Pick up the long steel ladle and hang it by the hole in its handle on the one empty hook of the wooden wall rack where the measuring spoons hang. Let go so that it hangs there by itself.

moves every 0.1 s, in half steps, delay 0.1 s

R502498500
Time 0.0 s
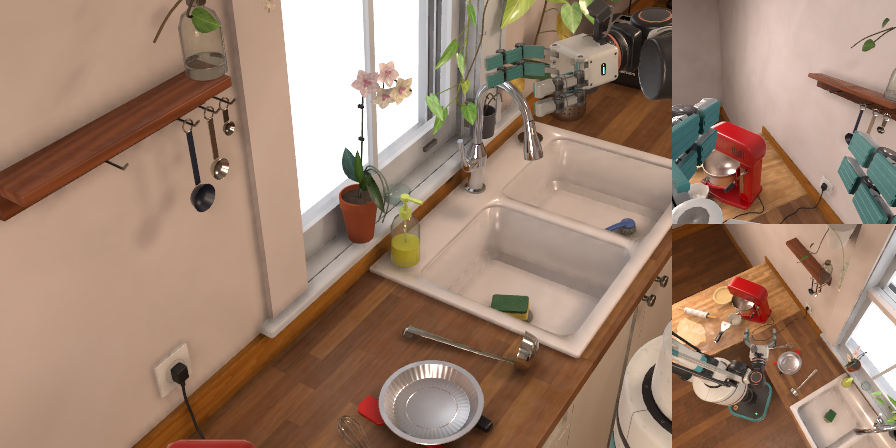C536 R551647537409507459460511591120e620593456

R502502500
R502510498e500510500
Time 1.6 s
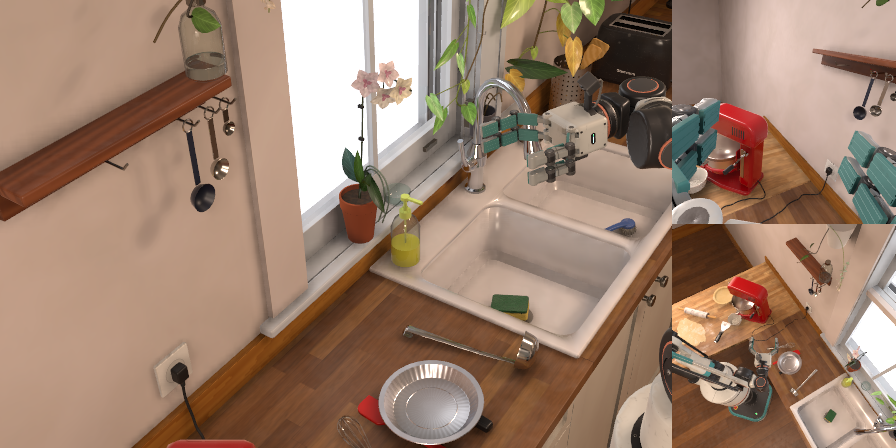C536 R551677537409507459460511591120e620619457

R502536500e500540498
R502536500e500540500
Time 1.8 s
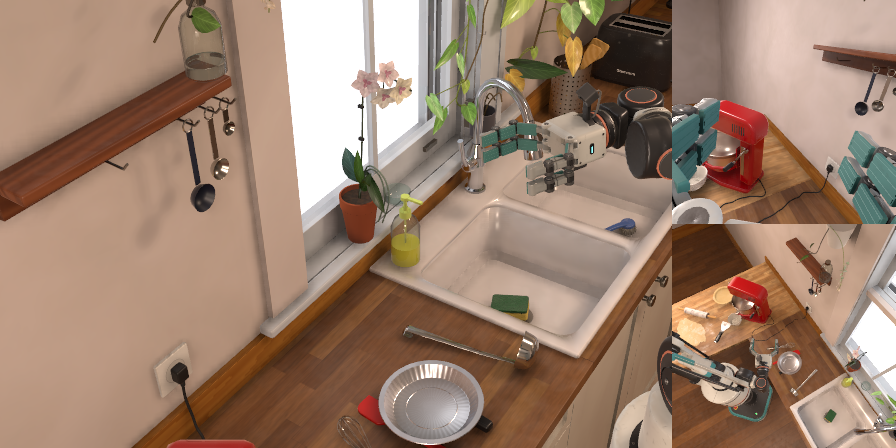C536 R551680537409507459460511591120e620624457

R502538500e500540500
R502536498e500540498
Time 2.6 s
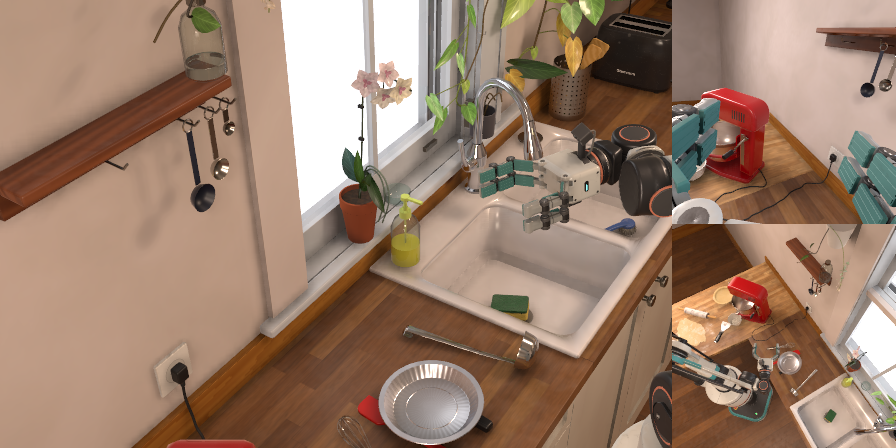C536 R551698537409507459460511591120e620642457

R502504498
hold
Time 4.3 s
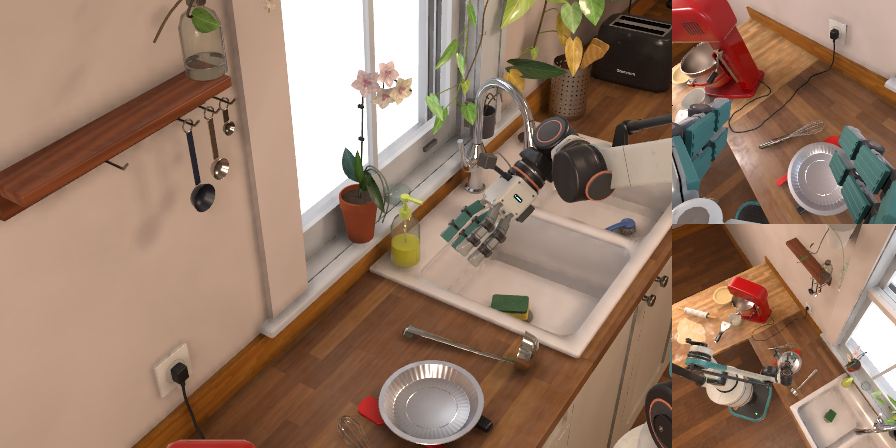C536 R538740561432563462489542590104e613646486

R471588555520512442500
R471590555525514445496
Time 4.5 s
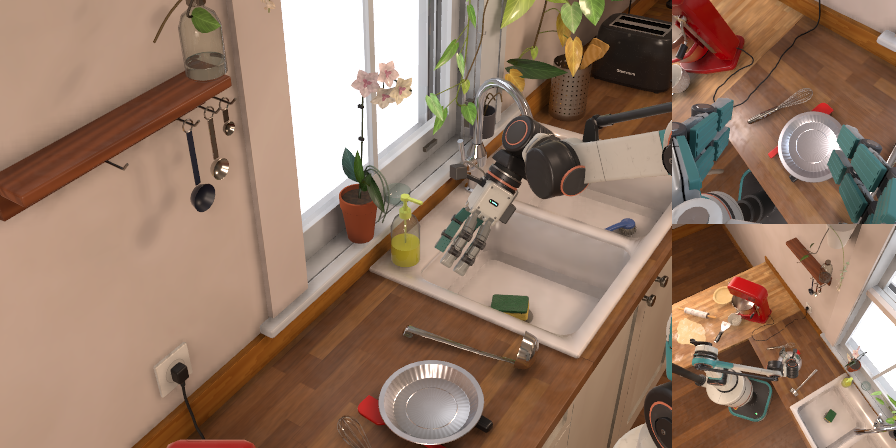C536 R535748566444575466499541591102e609647492

R474592557532514450500
R476594557539514453497
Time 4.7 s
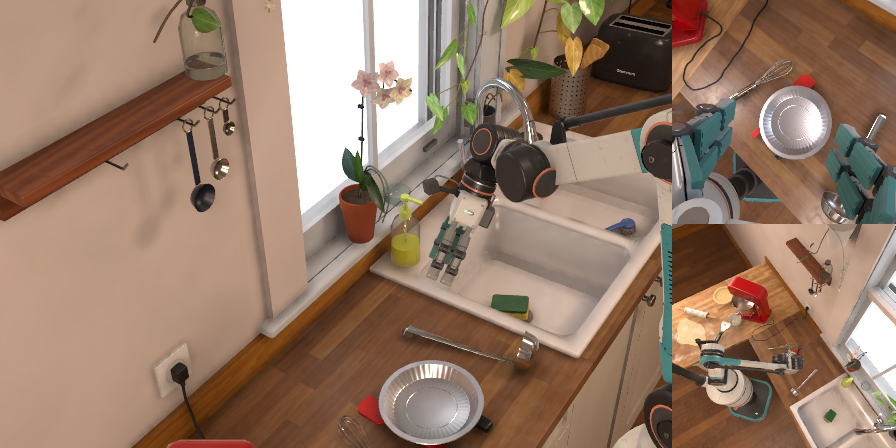C536 R531761574465591477514529594097e603649497

R476596557544514458500
R476596557549514463496
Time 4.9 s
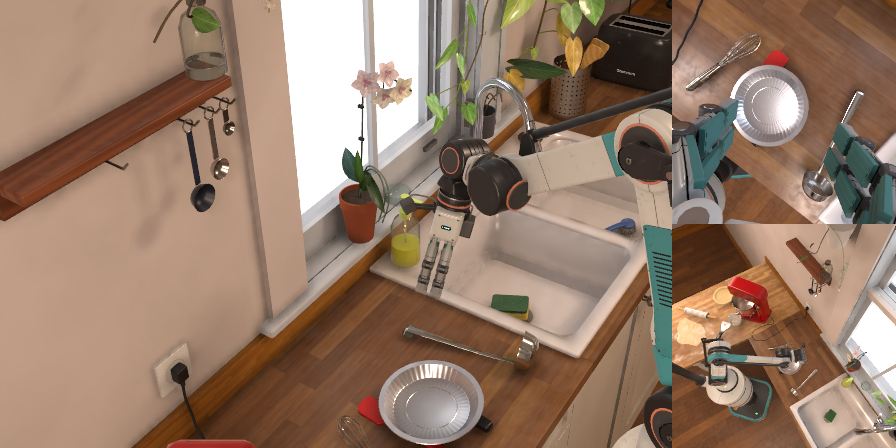C536 R528772581482598492523513596094e597652502

R478598556552512468500
R481598553552512474497
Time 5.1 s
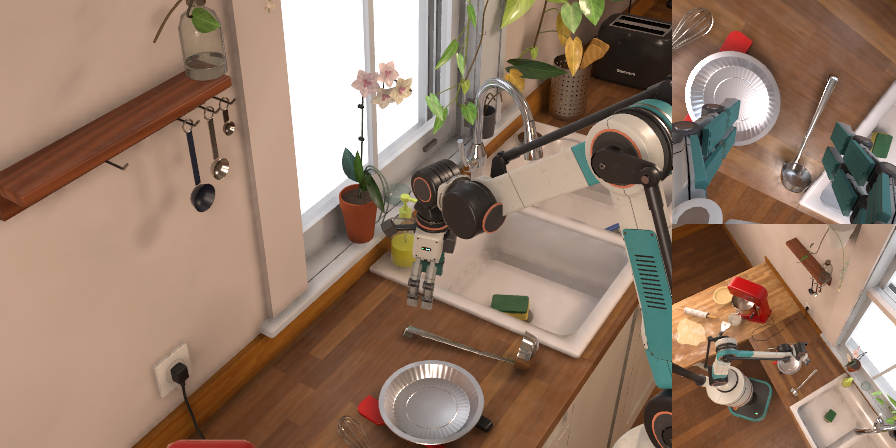C536 R525783588496599510529491595090e588656507

R484596549545510482500
R489592543536506488500
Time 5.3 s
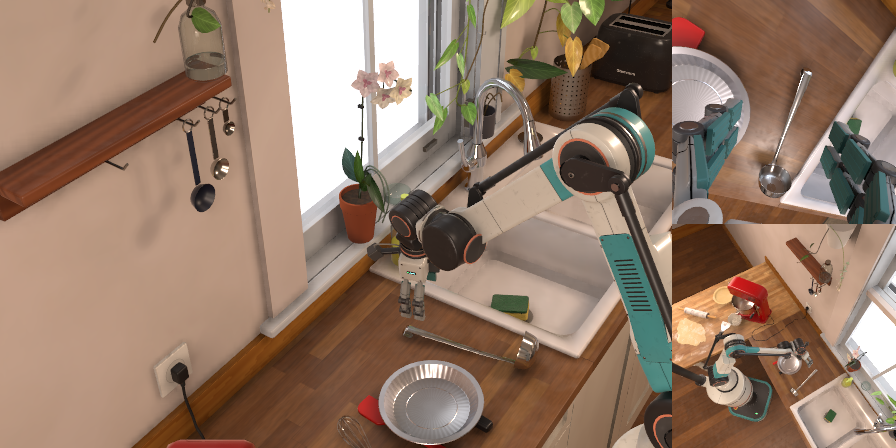C536 R522795595508595530531470590088e579662512

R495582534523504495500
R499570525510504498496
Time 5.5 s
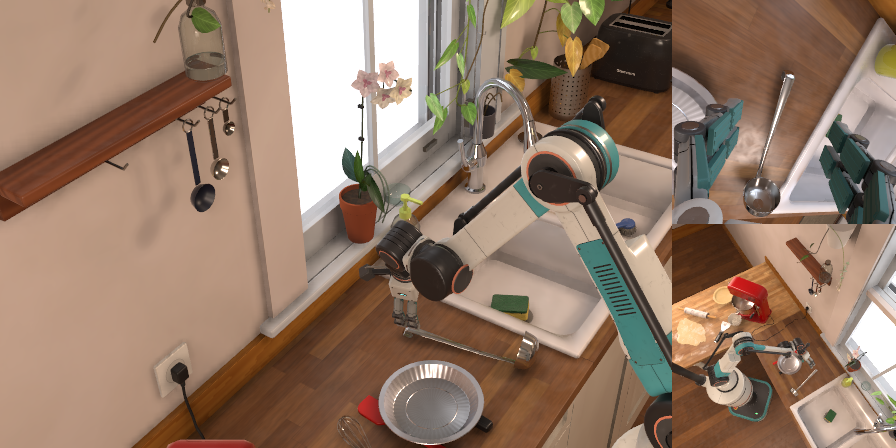C536 R520806600513589543531455584088e570670517

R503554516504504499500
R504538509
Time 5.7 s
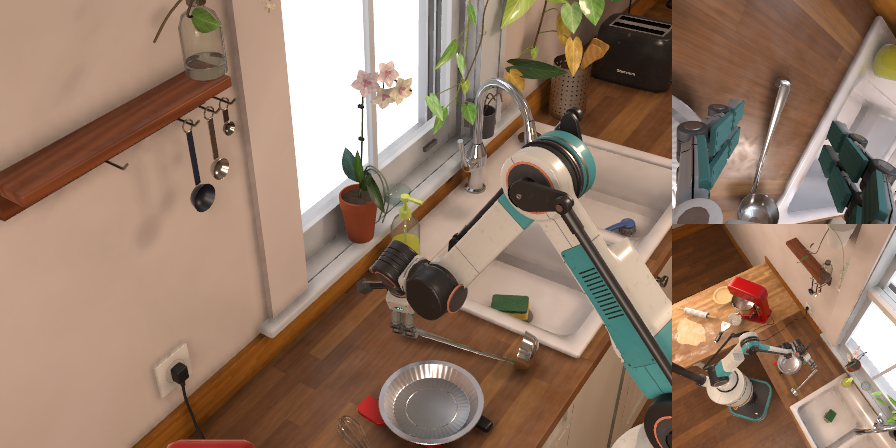C536 R520814603515587547532451581084e565676522

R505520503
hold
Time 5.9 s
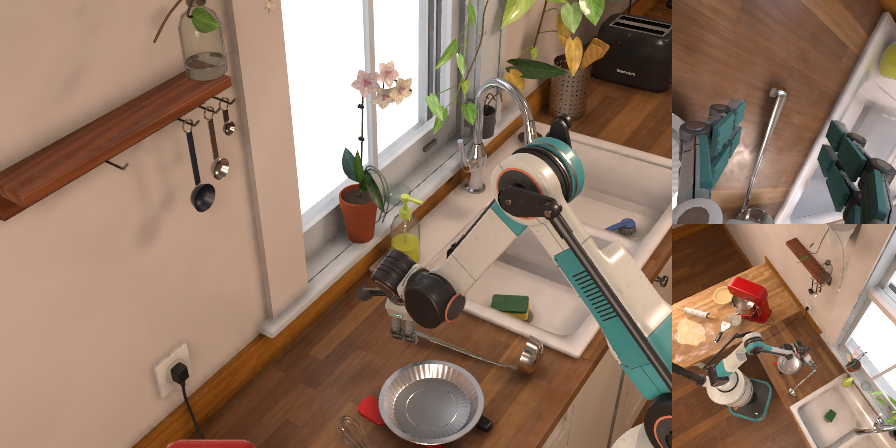C536 R520819605515587547533450580084e562680524

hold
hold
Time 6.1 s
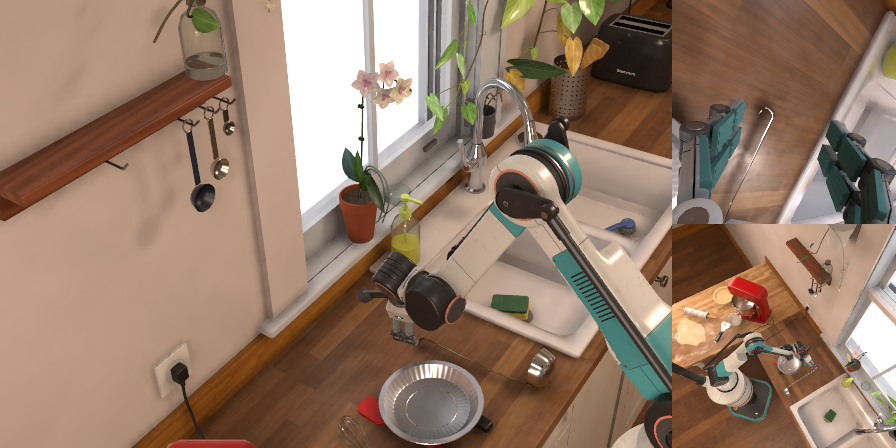C536 R520820605515587547533451581084e562680525

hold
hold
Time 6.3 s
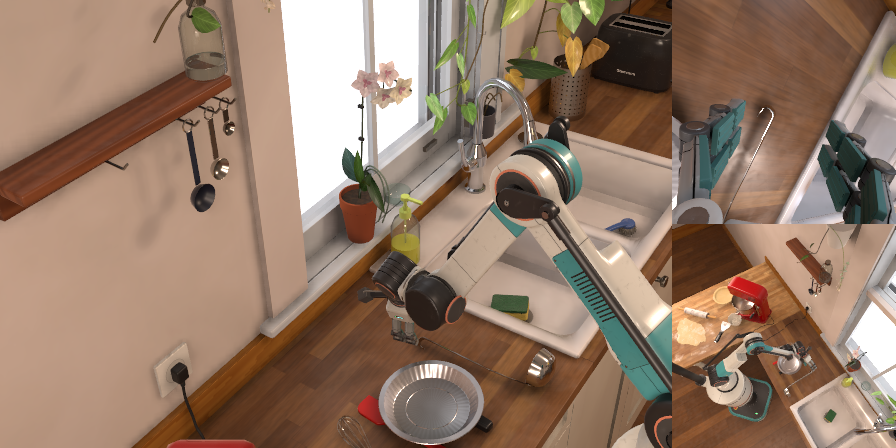C536 R520820605515587547533451581084e562680525

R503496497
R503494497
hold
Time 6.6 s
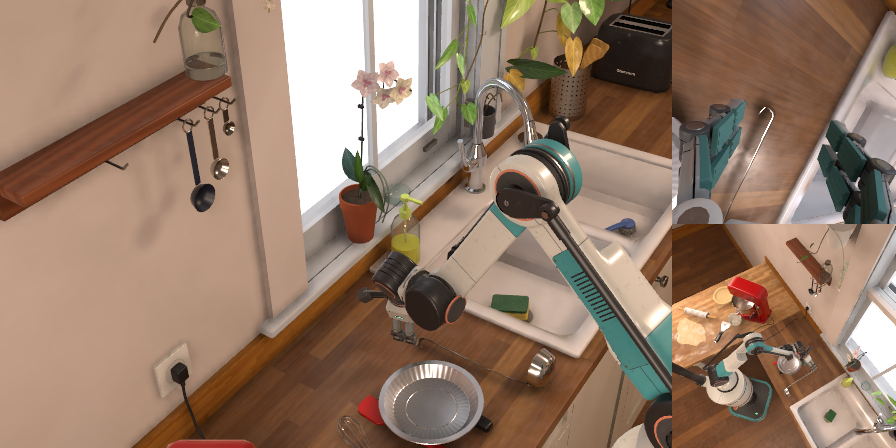C536 R520820605515587547533451581083e562680525

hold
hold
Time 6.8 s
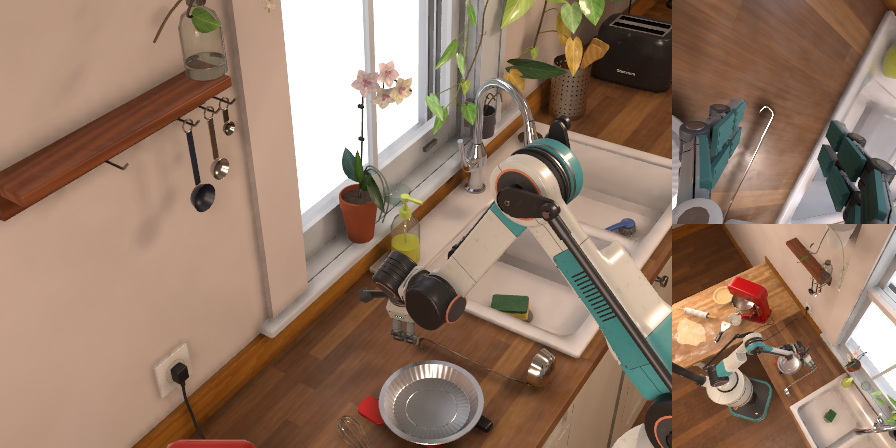C536 R520819605515587547533451581084e562680524

R521504495496502501470
R539512491494506501460
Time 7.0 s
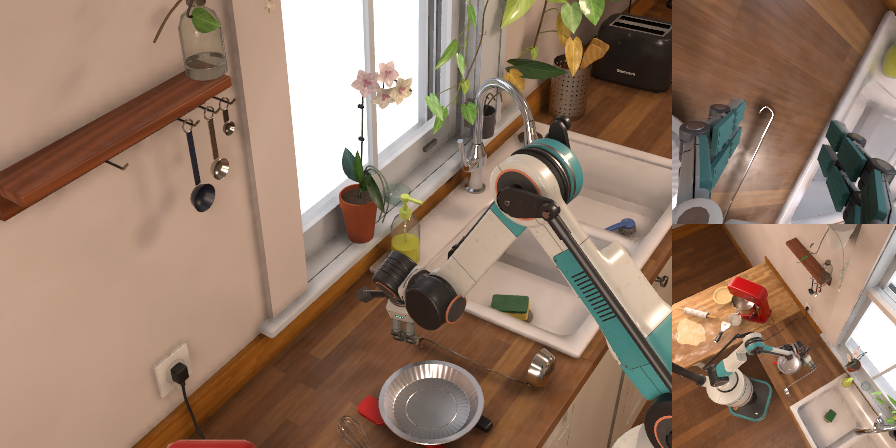C536 R521820604515587547533451581084e562680524

R553520490493510504460
R558530491489512505460
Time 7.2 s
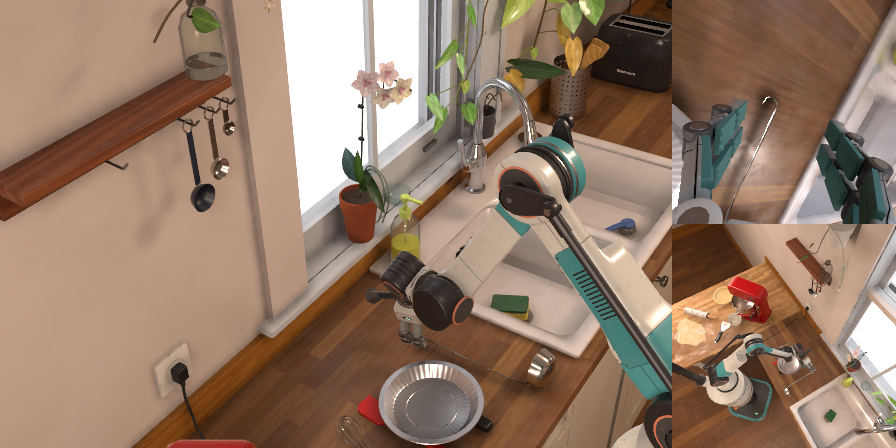C536 R526822603516589544536454581073e564680526

R554542494486514503469
R547552498484516503500
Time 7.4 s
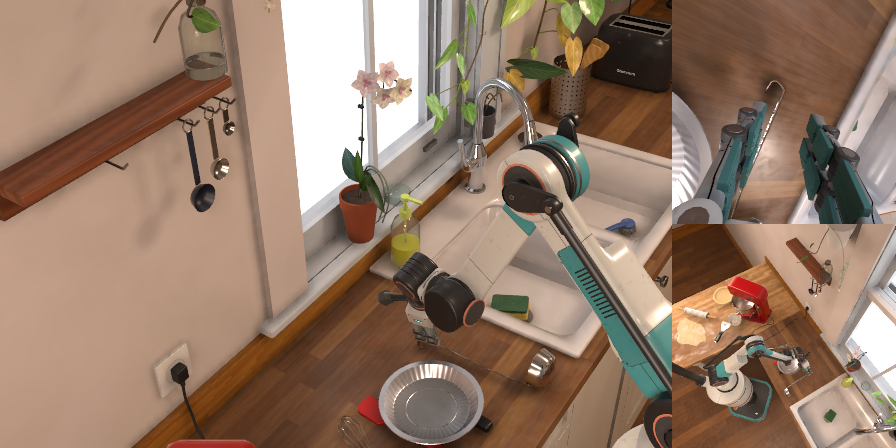C536 R532826603516591539540458581037e565681528

R533554501486512503500
R521548504492508502500
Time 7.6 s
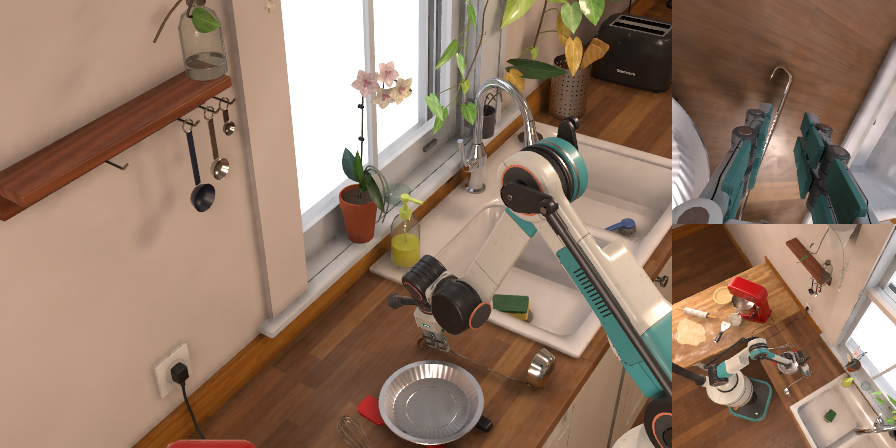C536 R537833603517593533546463581031e566684532

R511538502496504501500
R507528503498502500488
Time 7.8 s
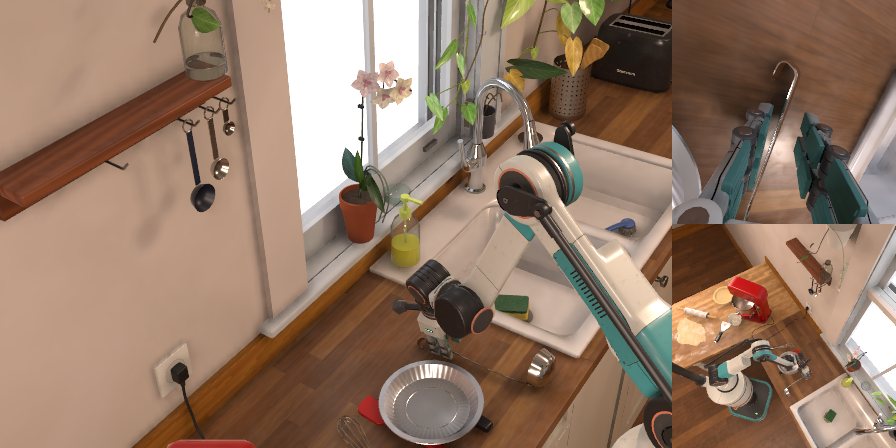C536 R538837603517594530547465581031e566688536

R504514501
R504504501500500500494
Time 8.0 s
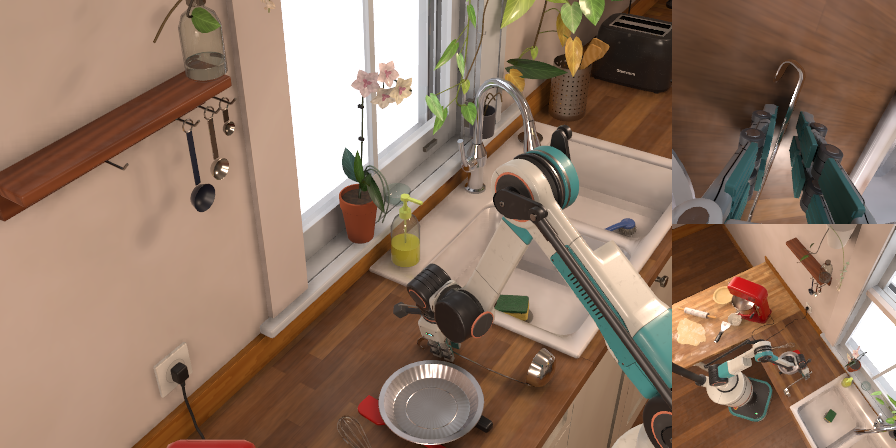C536 R538841604517594529548466581020e565691538

hold
R505504503502500500484
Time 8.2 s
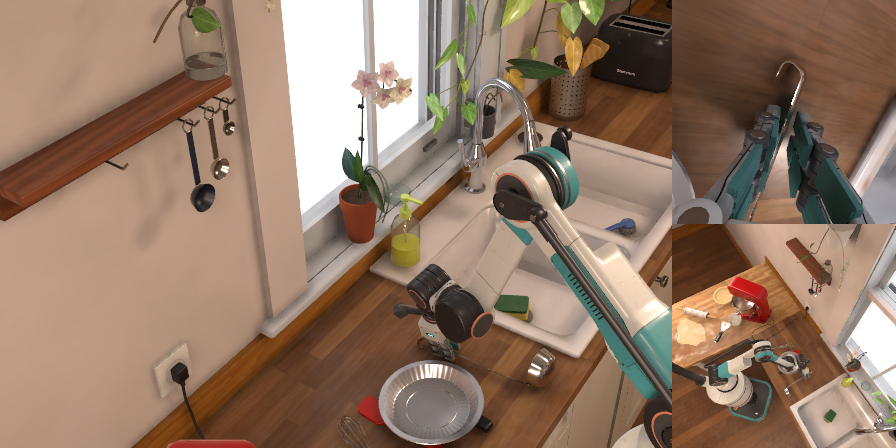C536 R539841604517594529548466581016e565692538

hold
hold
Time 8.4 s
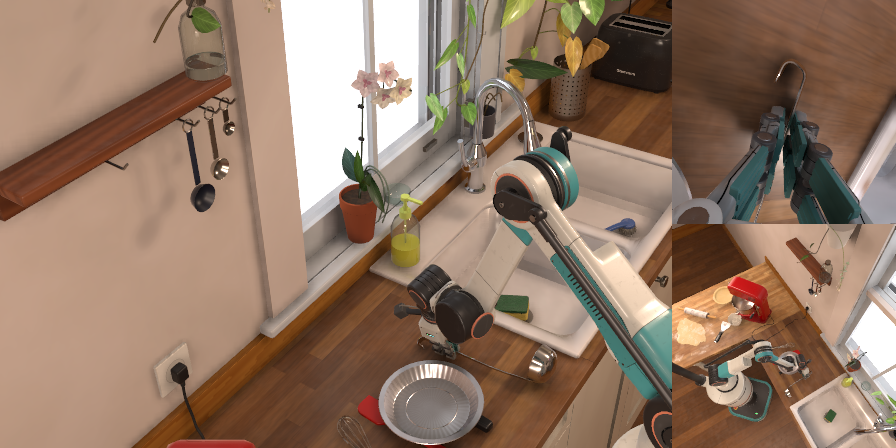C536 R539841604518594529548466581003e565692538

hold
hold
hold
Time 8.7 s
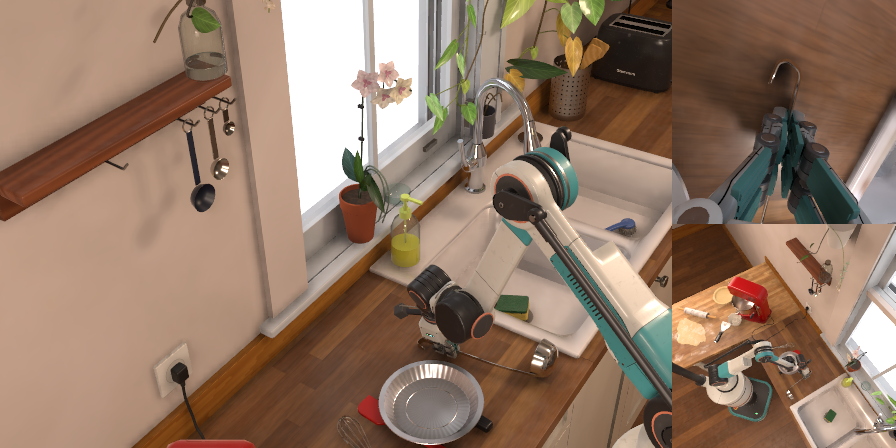C536 R539842604518594529548466581003e565692538

R500498500
R498486502
R497470507
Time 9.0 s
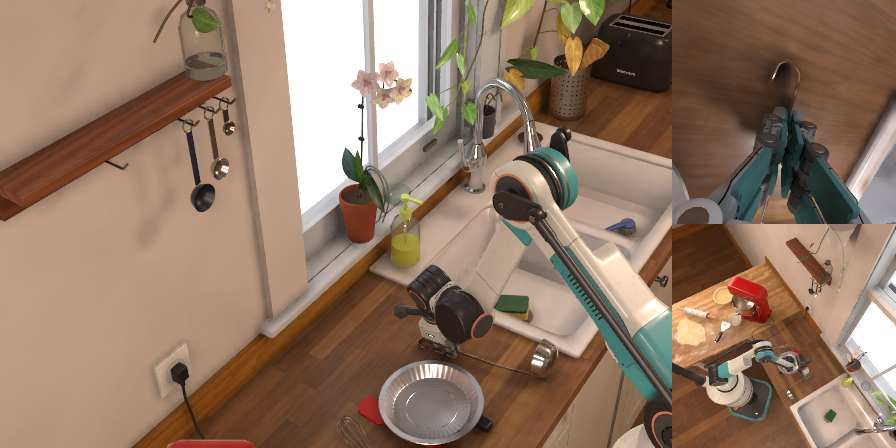C536 R539842604518594530548465581003e565692539

R496452509
R492442512
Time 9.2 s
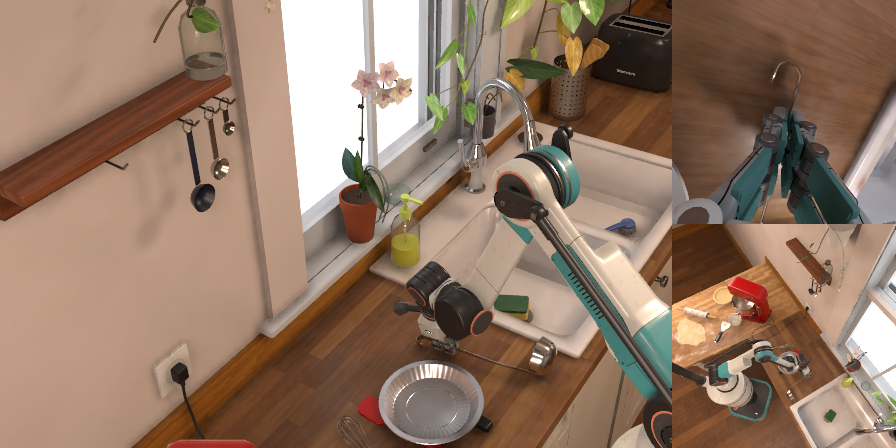C536 R538839605517594530548466581003e566690538

R492444512
R494454511
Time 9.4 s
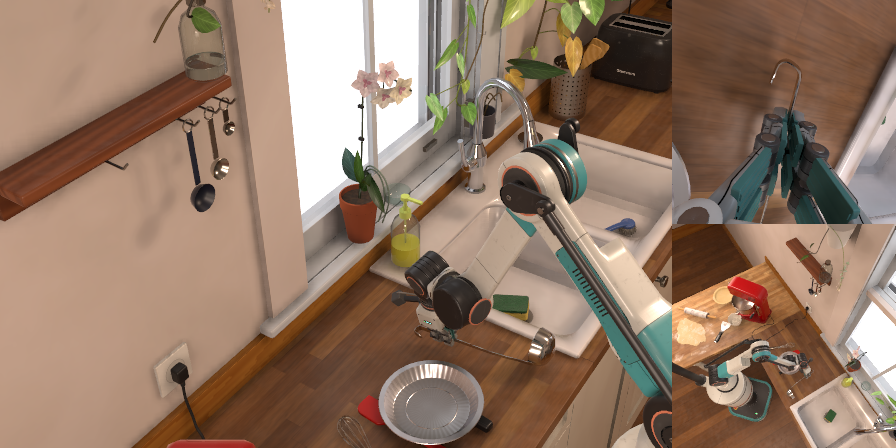C536 R538834606517594530548466581003e567686535

R499472506
hold
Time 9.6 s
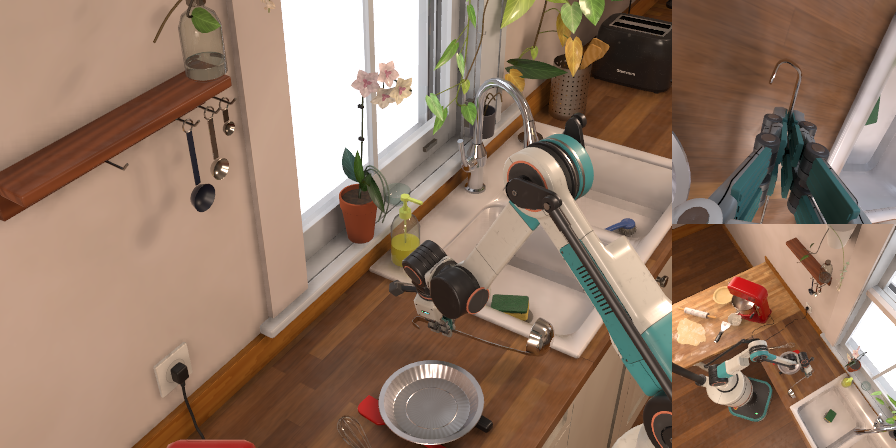C536 R536828608517594530548466581003e569683534

hold
hold
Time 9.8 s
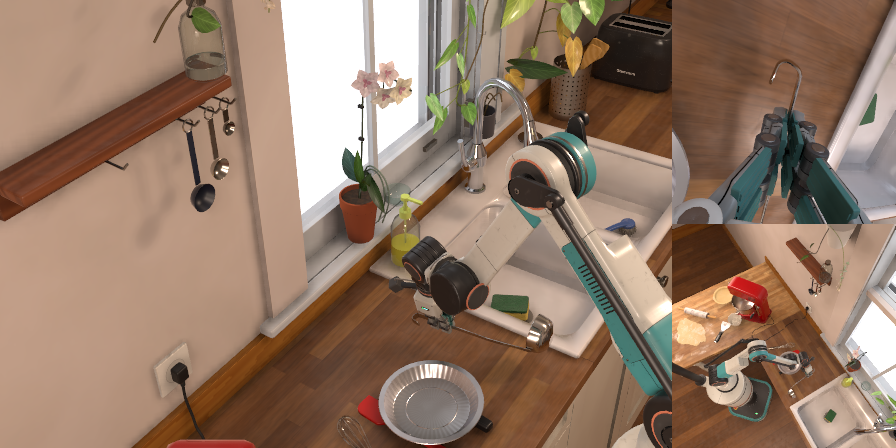C536 R536827608517594530548466581003e569683533

R502474498
R499448496500498500500
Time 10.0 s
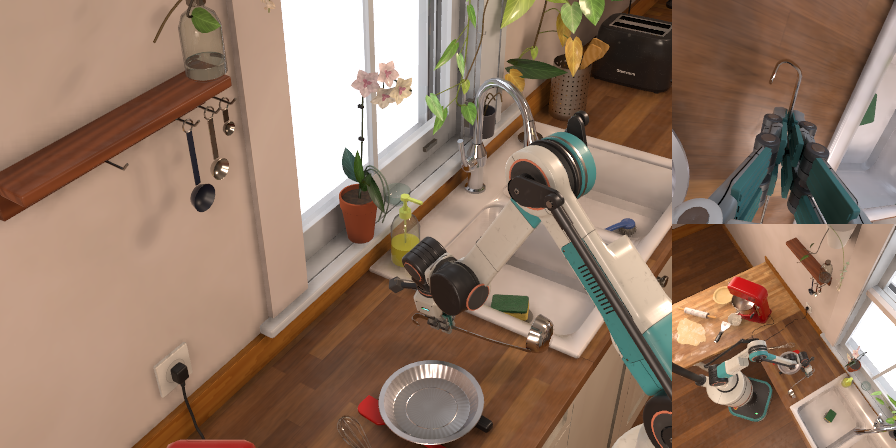C536 R536827608517594530548466581003e569683533

R498428490499496504500
R493416485500494508500
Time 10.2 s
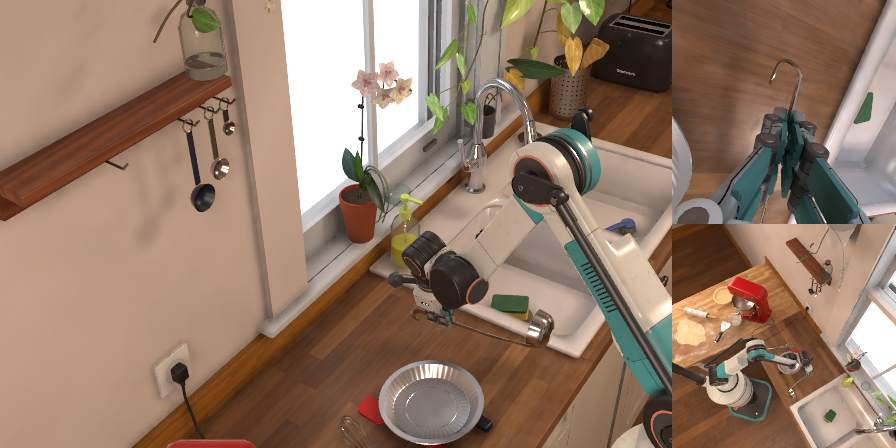C536 R536822608517594530548466581003e571679531

R485402477504490518500
R476392466506486525500
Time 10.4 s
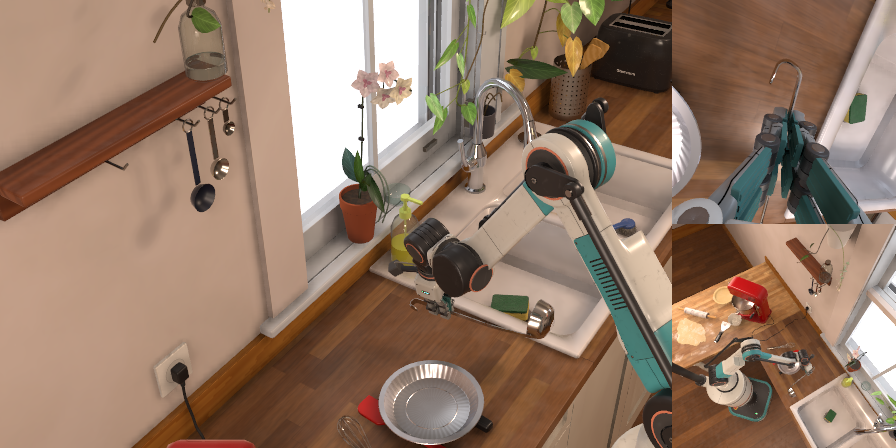C536 R535813607513595530547468582003e575672526

R471390459507484533500
R465396454511482541500
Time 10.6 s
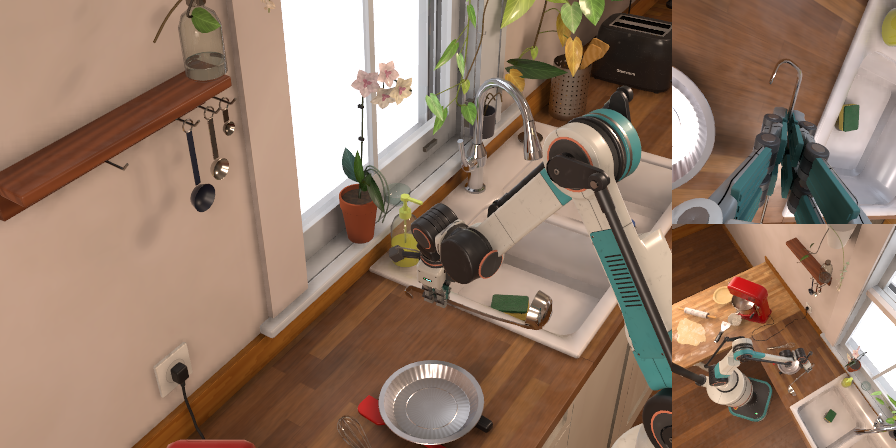C536 R533804605505595532546470583003e582664517

R462400449514482544500
R458404448516482544500
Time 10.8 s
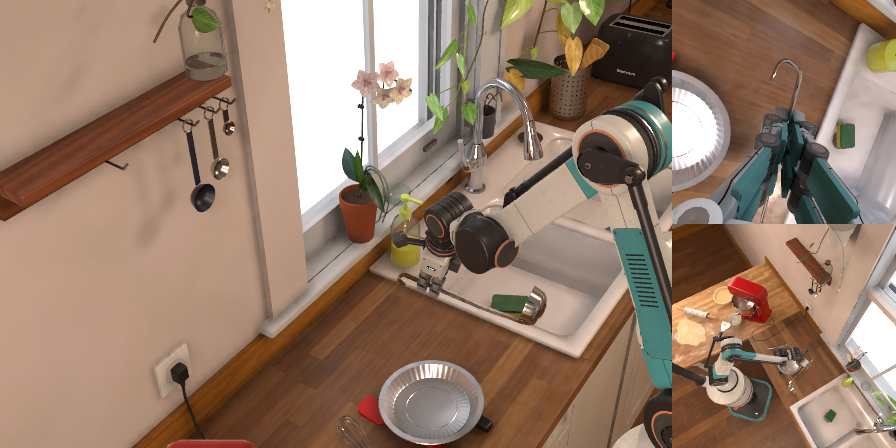C536 R528789598485592535544474586003e589656508

R455410444516484544500
R452412441518486543500
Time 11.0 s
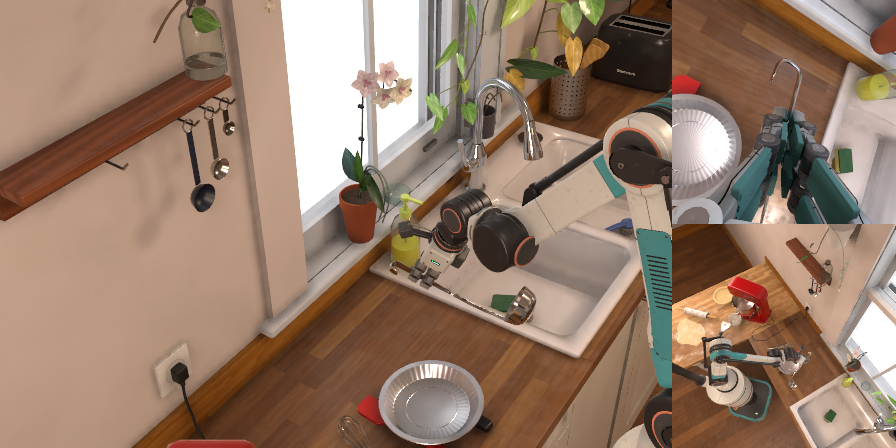C536 R523779593467586539543477587003e596651499

R449412437518488545500
R447412434518488545500
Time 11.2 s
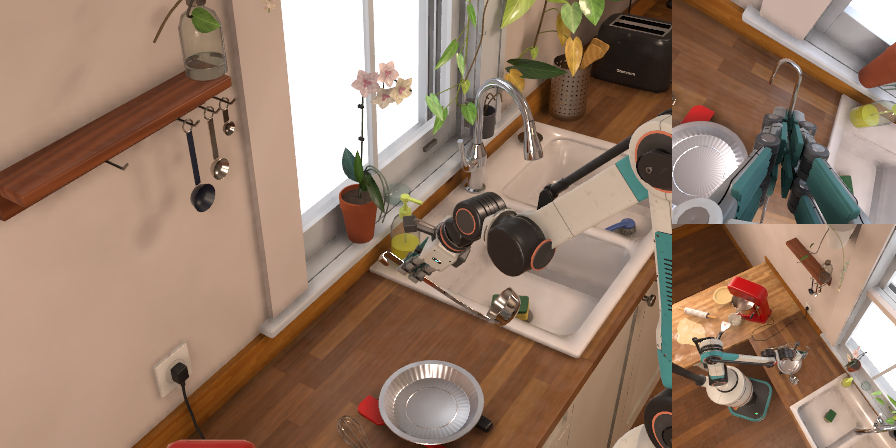C536 R519772588455579541542478588003e602648491

R444414432518488545500
R439414429518490545500
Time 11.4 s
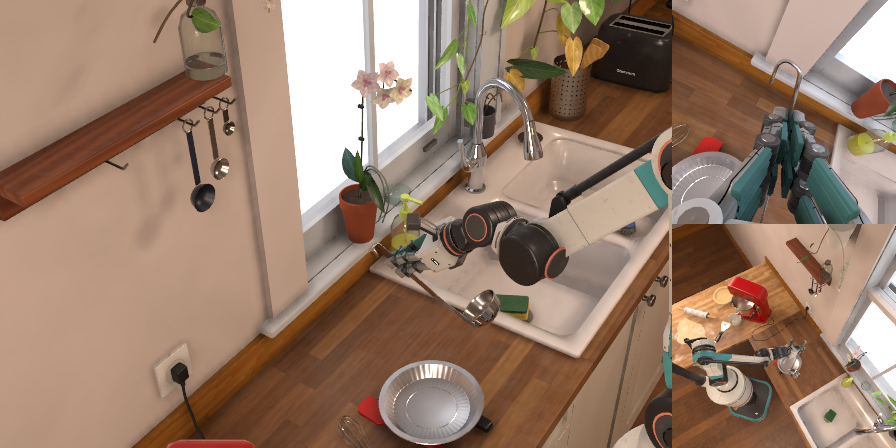C536 R511760579438564545542479588003e607646484

R437416428518492545500
R436418424516494546500
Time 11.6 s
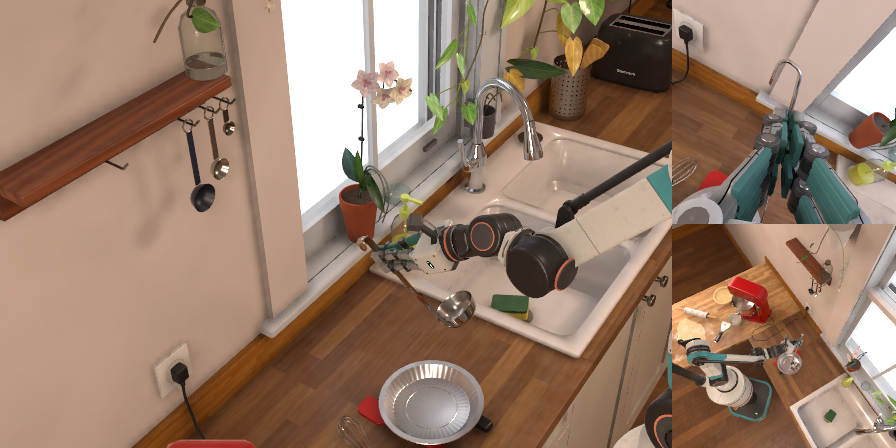C536 R504751571426549546542480589003e610645479

R436420424512494545500
R434420424509494541500
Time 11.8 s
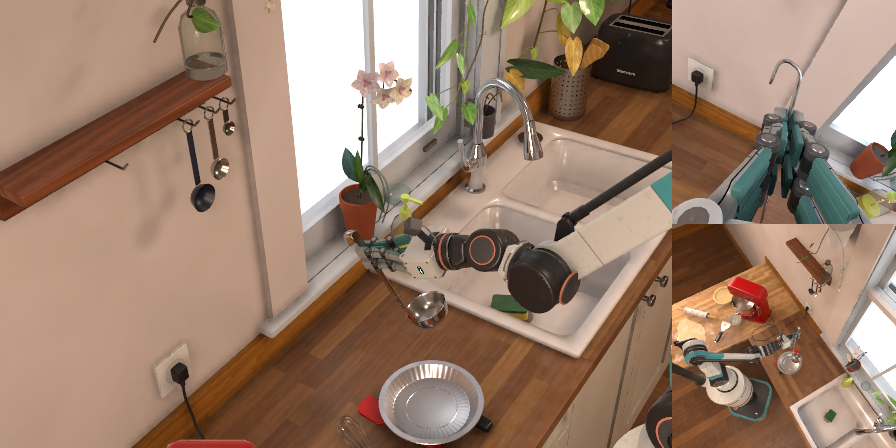C536 R499744565420537547543481588003e611645477

R430424425505498540500
R430426425502500538500
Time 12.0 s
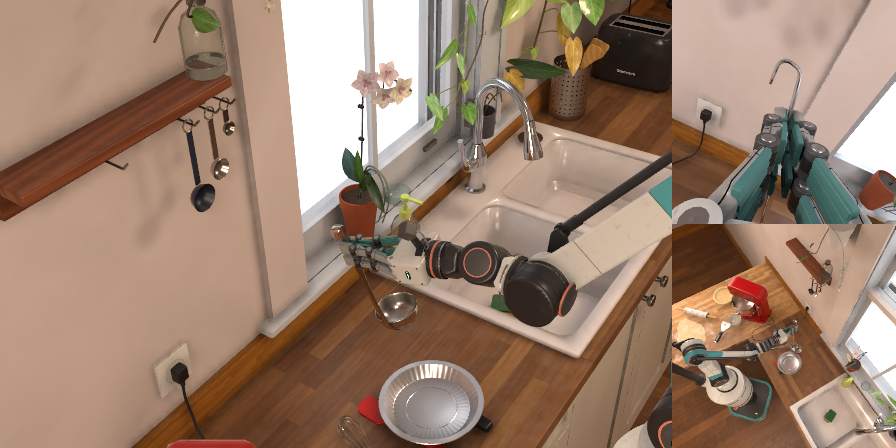C536 R491735557414522546544485588003e611645476

R434432431499500531500
R439440436497502525500
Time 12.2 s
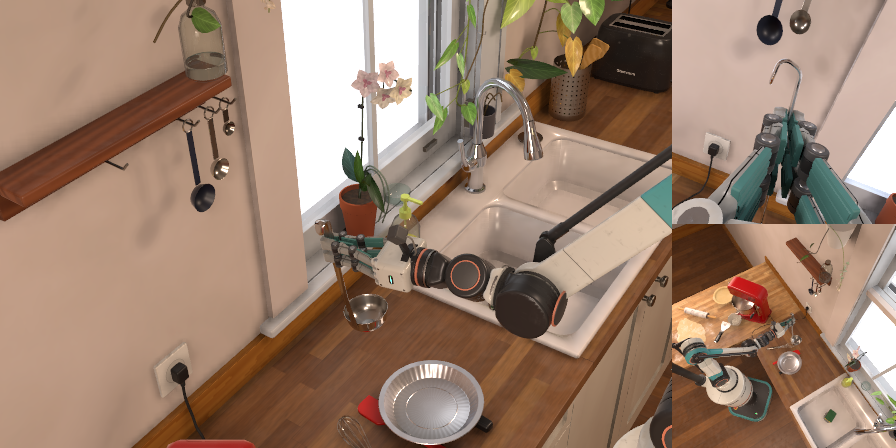C536 R483727549412509547546490588003e609645475

R436442434495504524500
R427438428490508521500
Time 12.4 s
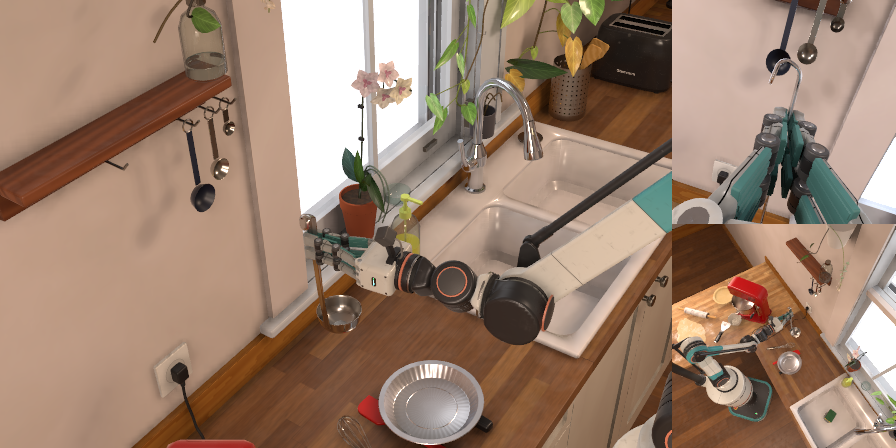C536 R476720543411499547547496588003e608645475

R421434427487510517500
R419432432487510513500
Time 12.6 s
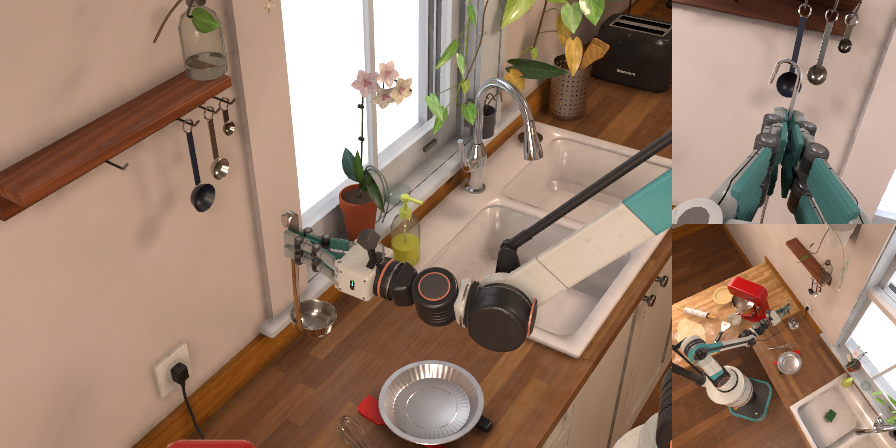C536 R467712534414493550550505587003e606645474

R417432438486508509500
R414432445487508507500
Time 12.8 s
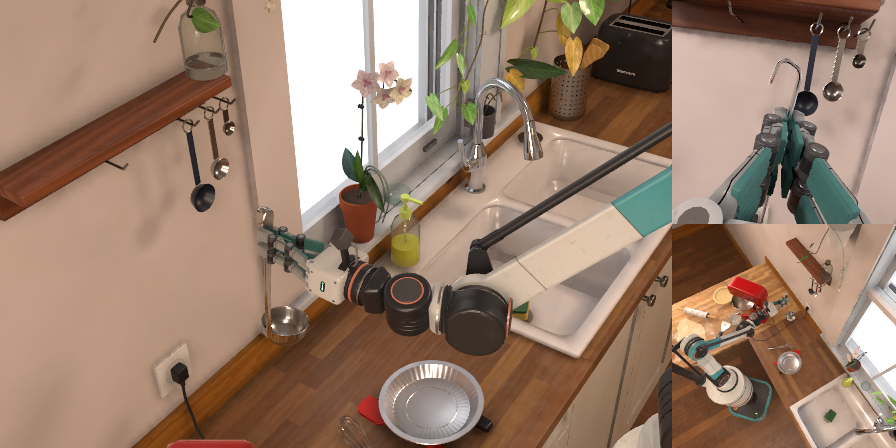C536 R457705526417492554553512584003e605645472

R412434454491506504500
R412438464494502501500
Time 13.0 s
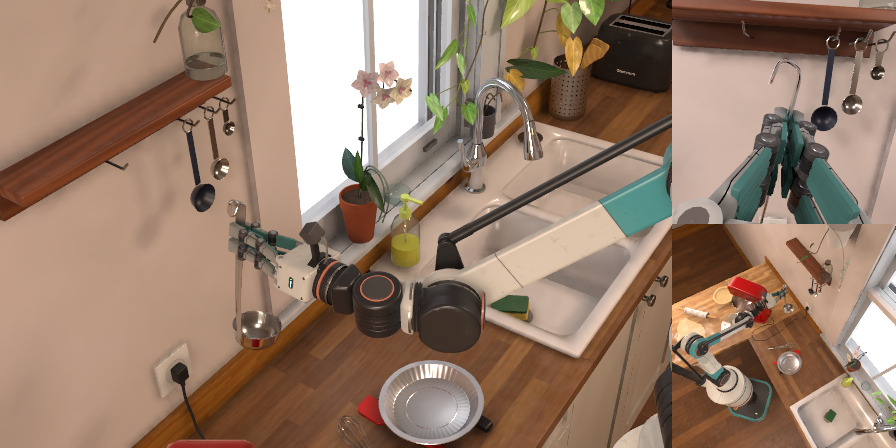C536 R447697520419493558556518581003e602646471

R418444479
R431452495
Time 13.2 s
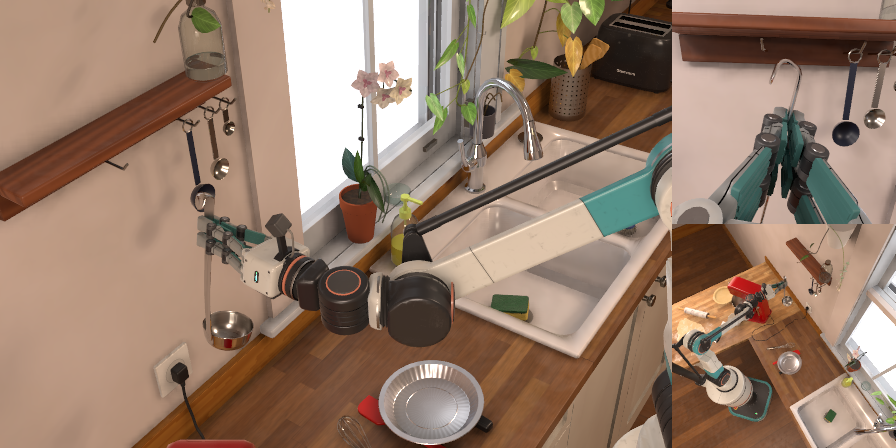C536 R439692516419495559557520580003e597647471

R446462506500500502500
R462472514
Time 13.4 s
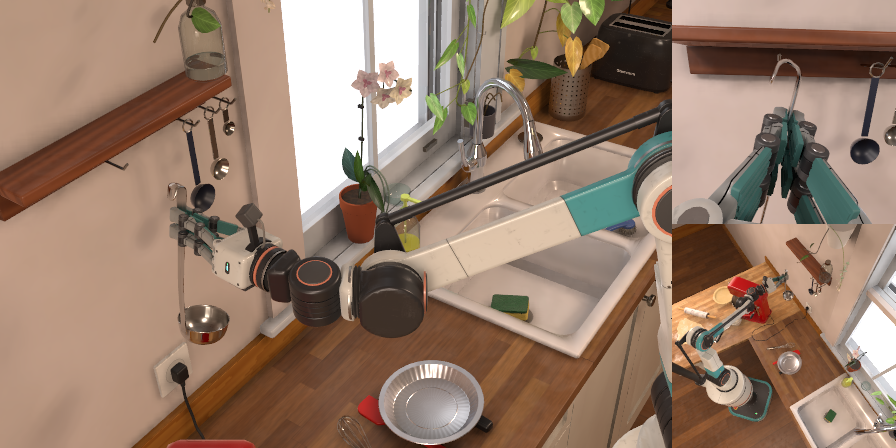C536 R428685514420495559557520579003e592648471

R477482515
R492490508
